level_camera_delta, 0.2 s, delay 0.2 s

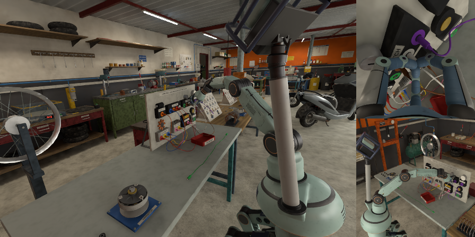R 106 284 1412, -61 69 39, 59 72 -37, 1, tips 0 -5 130, 9 5 133, -9 5 133. Base. Camera 1333, -1 28 96, 100 5 0

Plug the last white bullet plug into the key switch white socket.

R483503510500500500499t500503498i487493491m513492491
